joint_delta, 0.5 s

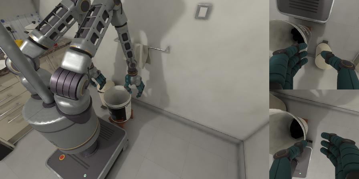R joints -20 57 -33 120 46 9 34, 559 -220 635, 4 -2 -100, 20 -98 3, 57, tips 0 -44 232, 37 41 234, 0 41 234, -37 40 234. L joints -33 64 -46 132 -71 -26 -1, 475 186 632, 6 -7 -100, -19 98 -9, 56, tips 0 44 231, 37 -41 234, 0 -41 234, -37 -41 234. Torso joints 9. Camera -192 -674 1507, 62 37 -69, 49 -87 -4

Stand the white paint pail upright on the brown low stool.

R490505482494498518508499t500500500i500500500m500501500r500500500 L503493501499482513512499t500500500i500500500m500500500r500500500
